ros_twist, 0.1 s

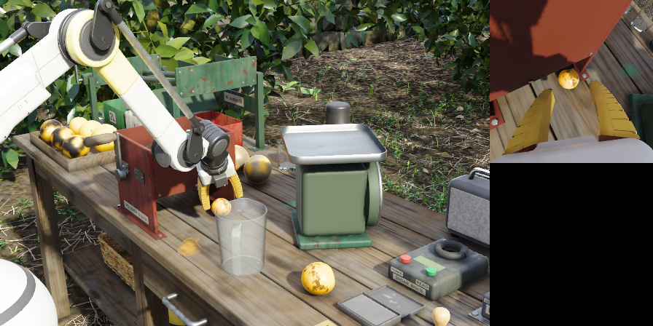R 279 -724 888, 42 -37 -83, -34 -91 23, 72. Camera -1036 99 1545, 78 -53 -34, -57 -82 -3

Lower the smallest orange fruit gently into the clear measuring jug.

twist: {linear: {x: 0.061, y: -0.038, z: -0.080}, angular: {x: -0.01, y: -0.15, z: -0.20}}
gripper: {position: 0.072}
